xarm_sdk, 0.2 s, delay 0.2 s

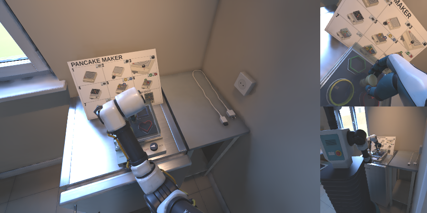R 519 -268 983, -2 -4 -100, 92 -39 0, 26, tips 16 25 125, 25 65 126, 6 67 126, -10 43 56, -22 42 51. Base. Camera 145 -117 1503, 50 -41 -77, -63 -78 0
arm.set_servo_cartesian([519.3, -268.3, 982.8, -179.8, 2.7, 67.3])
arm.set_gripper_position(232)
arm.move_thumb(15.6, 25.0, 124.6)
arm.move_index(24.5, 65.4, 125.8)
arm.move_middle(5.6, 66.9, 125.7)
arm.move_ring(-10.0, 42.8, 55.5)
arm.move_little(-22.1, 42.2, 50.7)
base.move(0.0, 0.0, 0.0)

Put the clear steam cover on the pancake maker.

arm.set_servo_cartesian([518.1, -270.6, 999.4, -179.7, 2.7, 68.3])
arm.set_gripper_position(386)
arm.move_thumb(15.5, 17.3, 124.1)
arm.move_index(24.6, 76.9, 124.8)
arm.move_middle(5.6, 75.8, 125.0)
arm.move_ring(-10.0, 41.1, 60.8)
arm.move_little(-21.1, 39.1, 54.3)
base.move(-0.1, -0.2, 0.0)
